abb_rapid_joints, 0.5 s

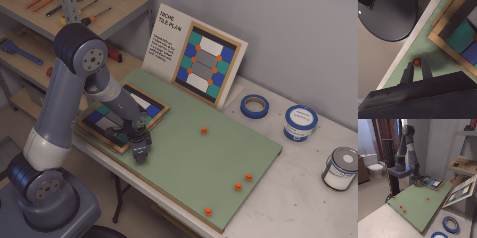R joints 10 39 115 1 25 27, 381 -56 807, 0 0 -100, 61 79 0, 22. Torso joints 491. Base. Camera -158 -632 1917, 52 39 -76, 60 -80 0
MoveAbsJ [10.2,39.4,115.2,0.6,25.4,27.2], vmax, fine, tool0;
g_MoveTo 21.8;
Set_torso [490.8];
Set_base [0.0,0.0,0.0];

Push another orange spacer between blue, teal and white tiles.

MoveAbsJ [10.2,40.6,115.0,0.5,24.3,27.3], vmax, fine, tool0;
g_MoveTo 6.8;
Set_base [-0.1,-0.2,0.0];
